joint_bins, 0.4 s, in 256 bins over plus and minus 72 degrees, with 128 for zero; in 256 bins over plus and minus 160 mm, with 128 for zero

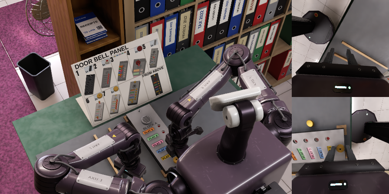R joints 95 19 -112 120 -70 -6 101, 325 -42 67, 0 0 -100, -100 3 0, 35. L joints 101 48 -115 131 -72 -6 106, 333 167 92, 0 0 -100, 91 41 0, 40. Torso joints 812. Base. Camera -305 503 1441, 54 -34 -77, -54 -84 0

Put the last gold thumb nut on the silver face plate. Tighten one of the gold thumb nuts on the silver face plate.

131 133 128 132 127 130 121 93 126 113 132 124 128 129 148 93 129 128 128 128
